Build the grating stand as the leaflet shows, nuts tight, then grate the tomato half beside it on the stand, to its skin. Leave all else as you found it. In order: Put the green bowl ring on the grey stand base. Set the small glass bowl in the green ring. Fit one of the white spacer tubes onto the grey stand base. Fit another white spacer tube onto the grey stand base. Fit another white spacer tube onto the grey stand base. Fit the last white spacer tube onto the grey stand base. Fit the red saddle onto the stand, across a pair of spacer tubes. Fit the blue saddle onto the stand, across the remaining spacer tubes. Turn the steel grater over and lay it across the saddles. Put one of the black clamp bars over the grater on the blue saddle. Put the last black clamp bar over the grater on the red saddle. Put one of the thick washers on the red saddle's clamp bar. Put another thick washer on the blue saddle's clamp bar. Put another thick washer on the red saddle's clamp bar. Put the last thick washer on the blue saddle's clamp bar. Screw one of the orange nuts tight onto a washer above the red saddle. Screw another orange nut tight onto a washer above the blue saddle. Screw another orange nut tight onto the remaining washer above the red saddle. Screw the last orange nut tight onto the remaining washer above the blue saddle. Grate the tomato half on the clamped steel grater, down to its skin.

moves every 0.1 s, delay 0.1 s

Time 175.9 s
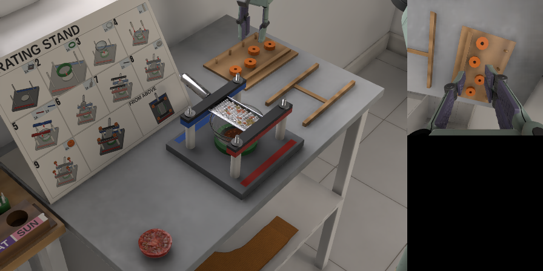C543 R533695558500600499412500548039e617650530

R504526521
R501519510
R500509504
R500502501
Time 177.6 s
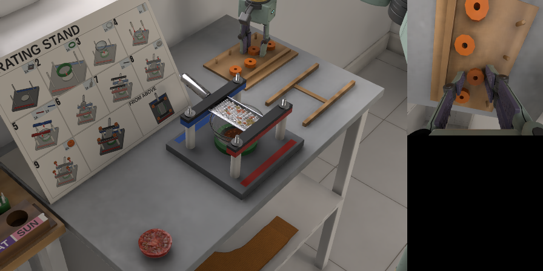C543 R534711565500600500413500549039e618657532

hold
R500500500
hold
hold
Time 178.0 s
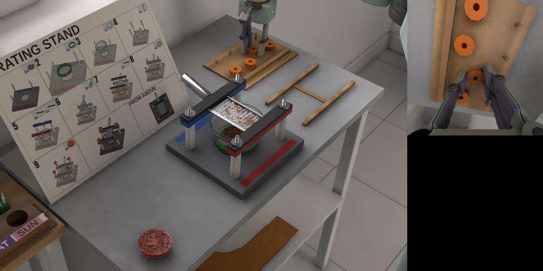C543 R534711565499600500413499549030e618657532

hold
hold
hold
R500493500
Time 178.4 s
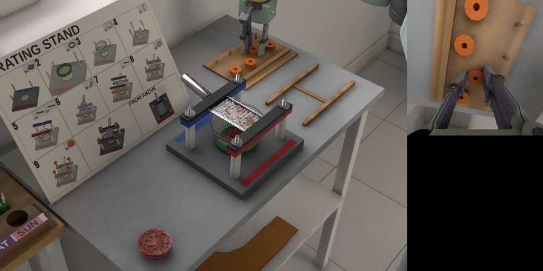C543 R534711565499600500413499549029e618657532

R500484499
R500471497500498500500
R499462493500495500500
R497461483500489499500
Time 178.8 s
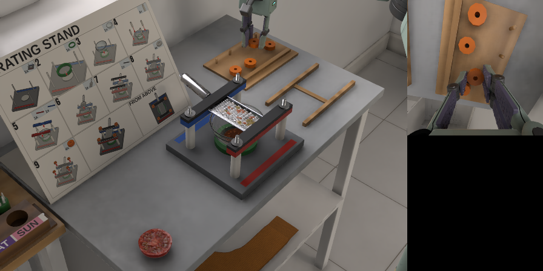C543 R534701564499600501411499546029e618652531

R495466471499482499500
R493471461499475500500
R493474455500470500500
R493476453500469500500
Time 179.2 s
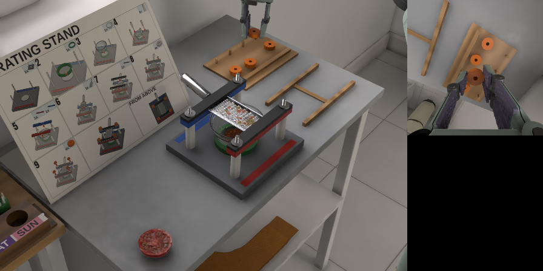C543 R532688549499600501401499515029e618646529

R492476450499467499500e498479494
R492478448499466499500e496478494
R491480447499465500500
R491486447499465500500
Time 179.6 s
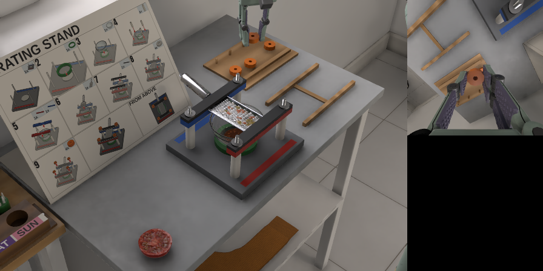C543 R529678527500600501406500467029e617639527

R491491446499464500500
R491496444499463500500
R491498443499463500500
R491500444499463500500
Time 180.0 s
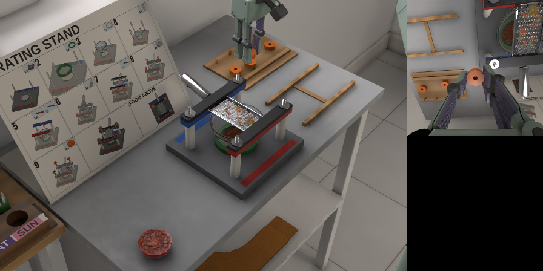C543 R525676505500600500435500424029e609639528

R491500444499463499500
R491500445499464499500
R491501445500464500500
R491501444499463500500
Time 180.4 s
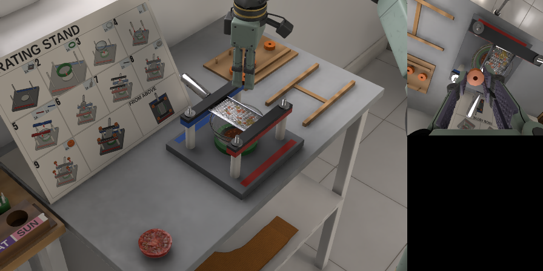C543 R522676481500600501484501401029e595641527

R491500446499465500500e460500490
R492500450499468500500
R493500457500472501500
R494500464499476500500
